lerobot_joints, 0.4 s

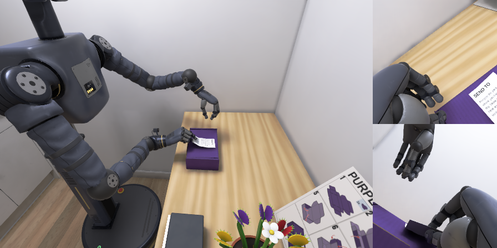R joints 26 13 -86 86 -73 -74 106, 503 48 100, 86 10 -50, 50 5 86, 0, tips 15 41 124, 17 53 125, 6 45 65, -10 41 58, -22 41 52. L joints 35 31 -35 101 38 -72 28, 582 139 171, -1 -17 -98, -97 24 -3, 12, tips 15 -34 124, 21 -60 125, 4 -61 125, -12 -61 121, -28 -63 109. Torso joints 788. Base. Camera 512 -621 660, -5 82 -57, 100 3 -4
{"right_j1.pos": 26.5, "right_j2.pos": 13.4, "right_j3.pos": -86.0, "right_j4.pos": 86.3, "right_j5.pos": -73.0, "right_j6.pos": -74.4, "right_j7.pos": 106.2, "right_grip.pos": 0, "right_thumb_x.pos": 15.1, "right_thumb_y.pos": 41.4, "right_thumb_z.pos": 123.6, "right_index_x.pos": 16.5, "right_index_y.pos": 52.8, "right_index_z.pos": 124.9, "right_middle_x.pos": 6.4, "right_middle_y.pos": 44.9, "right_middle_z.pos": 64.9, "right_ring_x.pos": -10.4, "right_ring_y.pos": 41.2, "right_ring_z.pos": 57.6, "right_little_x.pos": -21.7, "right_little_y.pos": 40.9, "right_little_z.pos": 52.0, "left_j1.pos": 34.7, "left_j2.pos": 31.1, "left_j3.pos": -35.3, "left_j4.pos": 101.4, "left_j5.pos": 37.7, "left_j6.pos": -71.9, "left_j7.pos": 28.1, "left_grip.pos": 12, "left_thumb_x.pos": 14.7, "left_thumb_y.pos": -33.5, "left_thumb_z.pos": 123.9, "left_index_x.pos": 20.9, "left_index_y.pos": -59.9, "left_index_z.pos": 125.2, "left_middle_x.pos": 4.0, "left_middle_y.pos": -60.7, "left_middle_z.pos": 125.1, "left_ring_x.pos": -12.2, "left_ring_y.pos": -61.0, "left_ring_z.pos": 121.5, "left_little_x.pos": -27.7, "left_little_y.pos": -63.0, "left_little_z.pos": 109.4, "t1.pos": 787.5, "forward.pos": 0.0, "left.pos": 0.0, "turn_left.pos": 0.0}

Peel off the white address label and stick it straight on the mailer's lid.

{"right_j1.pos": 26.5, "right_j2.pos": 13.4, "right_j3.pos": -86.0, "right_j4.pos": 86.3, "right_j5.pos": -73.0, "right_j6.pos": -74.3, "right_j7.pos": 106.3, "right_grip.pos": 0, "right_thumb_x.pos": 18.7, "right_thumb_y.pos": 63.0, "right_thumb_z.pos": 113.6, "right_index_x.pos": 20.6, "right_index_y.pos": 30.8, "right_index_z.pos": 113.9, "right_middle_x.pos": 6.4, "right_middle_y.pos": 44.9, "right_middle_z.pos": 64.8, "right_ring_x.pos": -10.4, "right_ring_y.pos": 42.2, "right_ring_z.pos": 57.6, "right_little_x.pos": -21.2, "right_little_y.pos": 40.5, "right_little_z.pos": 52.2, "left_j1.pos": 36.0, "left_j2.pos": 30.4, "left_j3.pos": -37.6, "left_j4.pos": 98.4, "left_j5.pos": 42.7, "left_j6.pos": -68.3, "left_j7.pos": 18.6, "left_grip.pos": 12, "left_thumb_x.pos": 14.6, "left_thumb_y.pos": -33.5, "left_thumb_z.pos": 123.9, "left_index_x.pos": 20.9, "left_index_y.pos": -59.8, "left_index_z.pos": 125.2, "left_middle_x.pos": 4.0, "left_middle_y.pos": -60.7, "left_middle_z.pos": 125.1, "left_ring_x.pos": -12.2, "left_ring_y.pos": -61.1, "left_ring_z.pos": 121.5, "left_little_x.pos": -27.6, "left_little_y.pos": -63.1, "left_little_z.pos": 109.4, "t1.pos": 787.5, "forward.pos": 0.0, "left.pos": 0.0, "turn_left.pos": 0.0}
